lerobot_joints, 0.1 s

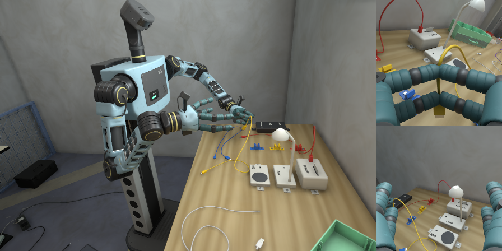R joints -2 14 25 138 -101 69 -117, 461 -207 341, 73 68 -6, 67 -73 -11, 112, tips 19 -66 131, 19 66 131, -19 66 131, -19 -66 131. L joints 31 72 -67 113 51 13 119, 503 165 138, 69 -70 -20, -62 -70 35, 0, tips 19 5 110, 19 -6 110, -19 -6 109, -19 6 109. Torso joints 736. Base. Camera 645 -829 617, -39 82 -43, 92 38 -11
{"right_j1.pos": -2.4, "right_j2.pos": 14.4, "right_j3.pos": 25.1, "right_j4.pos": 137.6, "right_j5.pos": -101.3, "right_j6.pos": 68.8, "right_j7.pos": -116.6, "right_grip.pos": 100, "right_thumb_x.pos": 18.6, "right_thumb_y.pos": -65.9, "right_thumb_z.pos": 131.2, "right_index_x.pos": 18.6, "right_index_y.pos": 65.7, "right_index_z.pos": 131.2, "right_middle_x.pos": -18.6, "right_middle_y.pos": 65.7, "right_middle_z.pos": 131.2, "right_ring_x.pos": -18.6, "right_ring_y.pos": -65.7, "right_ring_z.pos": 131.2, "left_j1.pos": 30.9, "left_j2.pos": 72.2, "left_j3.pos": -66.8, "left_j4.pos": 113.1, "left_j5.pos": 51.0, "left_j6.pos": 12.5, "left_j7.pos": 119.4, "left_grip.pos": 0, "left_thumb_x.pos": 18.6, "left_thumb_y.pos": 5.0, "left_thumb_z.pos": 109.6, "left_index_x.pos": 18.6, "left_index_y.pos": -6.5, "left_index_z.pos": 109.8, "left_middle_x.pos": -18.6, "left_middle_y.pos": -6.0, "left_middle_z.pos": 109.0, "left_ring_x.pos": -18.6, "left_ring_y.pos": 6.2, "left_ring_z.pos": 109.1, "t1.pos": 735.9, "forward.pos": 0.0, "left.pos": 0.0, "turn_left.pos": 0.0}

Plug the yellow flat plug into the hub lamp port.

{"right_j1.pos": -2.3, "right_j2.pos": 14.5, "right_j3.pos": 25.1, "right_j4.pos": 137.6, "right_j5.pos": -101.4, "right_j6.pos": 68.9, "right_j7.pos": -116.5, "right_grip.pos": 100, "right_thumb_x.pos": 18.6, "right_thumb_y.pos": -65.8, "right_thumb_z.pos": 131.2, "right_index_x.pos": 18.6, "right_index_y.pos": 65.7, "right_index_z.pos": 131.2, "right_middle_x.pos": -18.6, "right_middle_y.pos": 65.7, "right_middle_z.pos": 131.2, "right_ring_x.pos": -18.6, "right_ring_y.pos": -65.7, "right_ring_z.pos": 131.2, "left_j1.pos": 23.2, "left_j2.pos": 67.3, "left_j3.pos": -61.1, "left_j4.pos": 108.0, "left_j5.pos": 61.0, "left_j6.pos": 22.2, "left_j7.pos": 117.6, "left_grip.pos": 0, "left_thumb_x.pos": 18.6, "left_thumb_y.pos": -6.9, "left_thumb_z.pos": 98.8, "left_index_x.pos": 18.6, "left_index_y.pos": 11.5, "left_index_z.pos": 92.8, "left_middle_x.pos": -18.6, "left_middle_y.pos": 11.0, "left_middle_z.pos": 93.0, "left_ring_x.pos": -18.6, "left_ring_y.pos": -10.8, "left_ring_z.pos": 93.1, "t1.pos": 735.2, "forward.pos": 0.1, "left.pos": -0.1, "turn_left.pos": 0.0}
